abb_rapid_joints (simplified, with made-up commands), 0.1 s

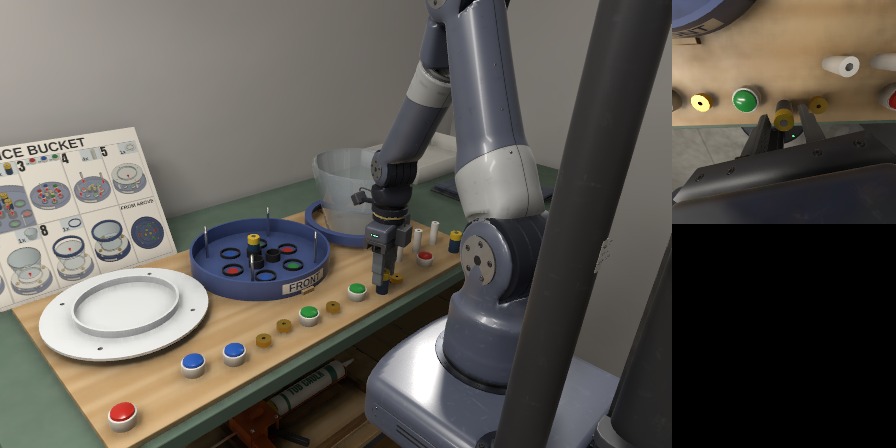R joints 20 34 116 1 31 -35, 362 -107 54, -1 1 -100, 26 -97 -1, 42. Torso joints 549. Base. Camera -206 607 583, 64 -64 -42, -69 -72 4
MoveAbsJ [19.8,33.9,115.8,0.7,30.8,-35.4], v10, fine, tool0;
g_MoveTo 41.6;
Set_torso [548.8];
Set_base [0.0,0.0,0.0];

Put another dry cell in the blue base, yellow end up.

MoveAbsJ [19.8,33.9,115.9,0.7,30.7,-35.3], v10, fine, tool0;
g_MoveTo 1.6;
Set_base [0.2,-0.2,0.0];
